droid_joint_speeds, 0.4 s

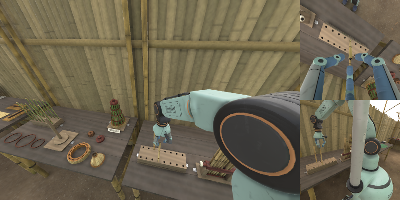R joints -29 22 100 -4 53 -59, 429 234 313, 0 0 -100, 0 100 0, 32, tips 0 -24 146, 21 12 147, -21 12 147. Torso joints 303. Base. Head 11 34. Camera 57 227 854, 82 16 -56, 19 -98 0

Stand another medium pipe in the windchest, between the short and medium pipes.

[-0.01, 0.00, 0.00, 0.00, 0.00, 0.01, 0.78, 0.000, 0.000, 0.000, 0.000, 0.000, 0.000, 0.000, 0.000, 0.000, 0.000, 0.000, 0.000, 0.000, 0.00, 0.00]
